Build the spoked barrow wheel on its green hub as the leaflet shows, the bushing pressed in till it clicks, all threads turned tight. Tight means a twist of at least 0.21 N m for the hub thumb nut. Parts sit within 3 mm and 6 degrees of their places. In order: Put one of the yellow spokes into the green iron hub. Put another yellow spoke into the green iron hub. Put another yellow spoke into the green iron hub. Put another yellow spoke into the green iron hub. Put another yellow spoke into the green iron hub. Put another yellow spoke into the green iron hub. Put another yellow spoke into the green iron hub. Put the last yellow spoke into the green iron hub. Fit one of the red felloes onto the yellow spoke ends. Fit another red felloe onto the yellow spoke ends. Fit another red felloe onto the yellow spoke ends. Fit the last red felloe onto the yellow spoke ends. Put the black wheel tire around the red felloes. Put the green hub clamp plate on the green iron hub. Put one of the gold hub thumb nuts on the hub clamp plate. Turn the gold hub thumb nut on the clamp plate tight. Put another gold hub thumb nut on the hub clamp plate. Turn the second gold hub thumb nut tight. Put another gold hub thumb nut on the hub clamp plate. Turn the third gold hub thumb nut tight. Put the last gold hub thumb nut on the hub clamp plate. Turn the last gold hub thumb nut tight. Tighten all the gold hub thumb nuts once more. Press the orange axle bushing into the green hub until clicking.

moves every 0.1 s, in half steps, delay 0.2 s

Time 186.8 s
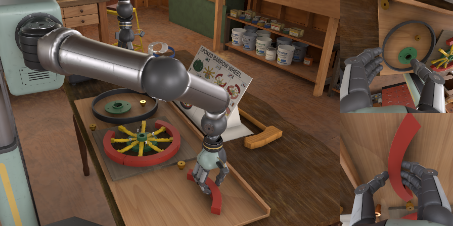C530 R533698476500600500408500460023t500475645i523520646m500516646r477519646e497580428 L448657656503597476544477413064t500542645i523461647m500461647r477461647e377561661

R490442507500496500500t500525490
R480424518498490499500i500485495m500485494r500486495
R465428539498480499500e502464504
R450446563500470500500e513470526
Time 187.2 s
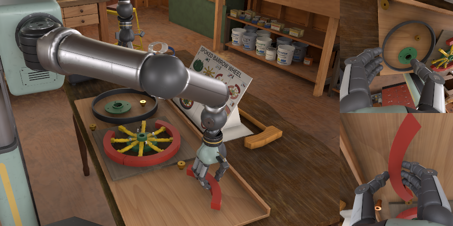C530 R531688477500600501409500458022t500476644i523520647m500516647r477520646e496575425 L449657656503597476544477413064t500542645i523461647m500461647r477461647e377561661

R437470583500462500500e522482542
R427488596500456500500e529494562
R423500598499454502500e534498580
R426498597499454502500
